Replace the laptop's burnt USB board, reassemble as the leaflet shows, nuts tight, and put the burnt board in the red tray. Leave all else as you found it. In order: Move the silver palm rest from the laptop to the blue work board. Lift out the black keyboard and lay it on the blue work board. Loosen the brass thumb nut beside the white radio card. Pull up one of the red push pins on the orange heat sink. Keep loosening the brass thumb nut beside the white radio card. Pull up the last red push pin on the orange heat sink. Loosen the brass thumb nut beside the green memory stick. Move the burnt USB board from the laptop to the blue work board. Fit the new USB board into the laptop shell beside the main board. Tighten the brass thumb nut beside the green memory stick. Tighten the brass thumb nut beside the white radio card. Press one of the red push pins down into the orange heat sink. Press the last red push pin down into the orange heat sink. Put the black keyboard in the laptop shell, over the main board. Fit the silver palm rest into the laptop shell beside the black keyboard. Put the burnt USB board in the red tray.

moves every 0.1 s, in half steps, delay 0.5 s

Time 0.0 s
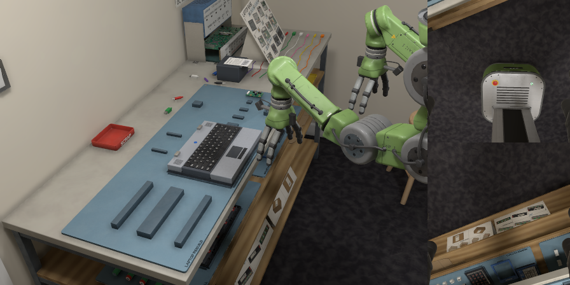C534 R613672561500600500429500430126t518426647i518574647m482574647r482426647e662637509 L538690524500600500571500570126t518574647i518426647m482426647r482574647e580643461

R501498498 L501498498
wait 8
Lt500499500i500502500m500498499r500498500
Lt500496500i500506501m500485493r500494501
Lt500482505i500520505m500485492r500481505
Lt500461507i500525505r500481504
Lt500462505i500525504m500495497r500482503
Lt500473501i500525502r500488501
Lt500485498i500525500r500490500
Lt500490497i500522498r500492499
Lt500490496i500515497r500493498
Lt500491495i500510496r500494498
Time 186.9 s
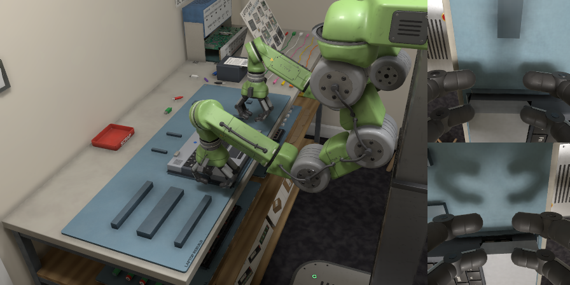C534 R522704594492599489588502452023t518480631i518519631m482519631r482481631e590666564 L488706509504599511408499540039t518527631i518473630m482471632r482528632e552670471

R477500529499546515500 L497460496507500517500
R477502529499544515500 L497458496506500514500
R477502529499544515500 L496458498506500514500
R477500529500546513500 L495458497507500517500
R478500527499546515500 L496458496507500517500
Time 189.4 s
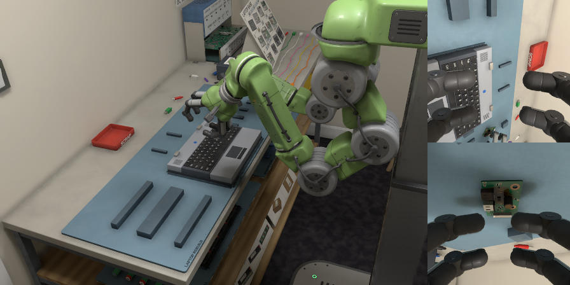C534 R490706632465579550419501442021t518481631i518518631m482518631r482482631e579680568 L480654507445575537431434531039t518527631i518473630m482472631r482527631e555671469

hold
R503498499
L501500498
hold
L501500498
R501500498
hold
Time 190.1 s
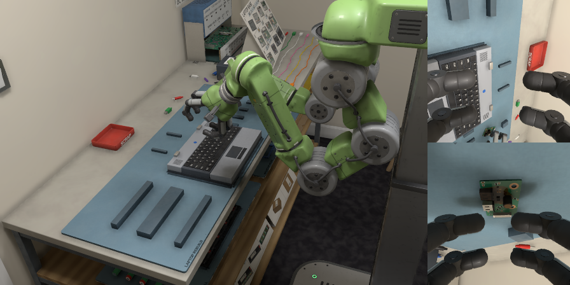C534 R490706632466579550418501443021t518481631i518518631m482518631r482482631e578680568 L480654507445575537431434531039t518527631i518473630m482472631r482527631e555671469

hold
R505510507e501518503 Le492506503
R511520514502498501500e505520503
R509526513e509512500
R506524510
R505524503
R503516499
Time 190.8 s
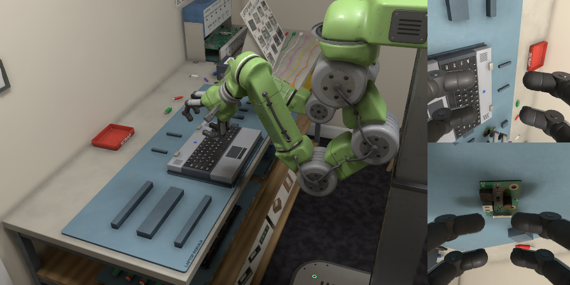C534 R490706632465579550418501443021t518481631i518518631m482518631r482482631e578680568 L480654507445575537431434531039t518527631i518473630m482472631r482527631e555671469

R501510498
hold
hold
Rt500504500i500498501m500497500r500503500
Rt500506500i500496501m500495500r500505500
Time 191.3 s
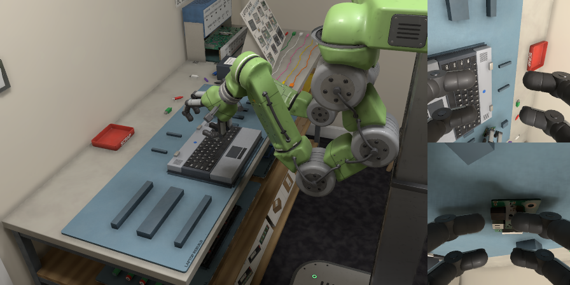C534 R492713634465579551418501442021t518481631i518518631m482518631r482482631e580683568 L480654507445575537431434531038t518527631i518473630m482472631r482527631e554671469

R503500499m500495500r500505500
Rt500504500i500495501m500495500r500505500
Rt500498500i500495500m500495500r500505500
Ri500495500m500495500r500505500
Ri500499500m500495500r500505500
Ri500501500m500495500r500505500
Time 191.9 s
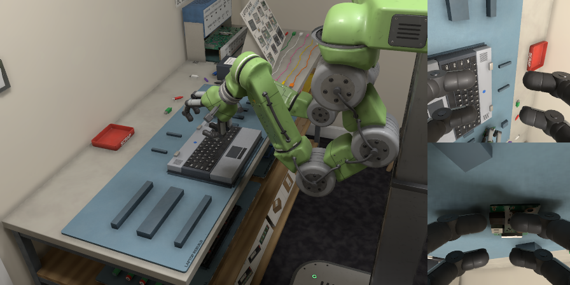C534 R492713634465579551418501442016t518484631i518517630m482516631r482484631e580683568 L480654507445575537431434531038t518527631i518473630m482472631r482527631e554671469

Rt500501500i500499500m500497500r500503500
Rt500505498i500494498m500495497r500504497
Rt500508496i500489495m500491493r500509493
Rt500510494i500486491m500487490r500513490
Ri500486492m500489492r500512492
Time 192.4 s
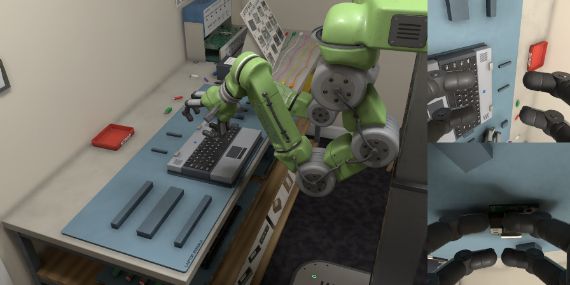C534 R492714634465579551418501442011t518484631i518511630m482509631r482491631e580683568 L480654507445575537431434531038t518527631i518473630m482472631r482527631e554671469

Rt500510494i500485491m500487492r500513492
Rt500510495
hold
hold
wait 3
R502488501
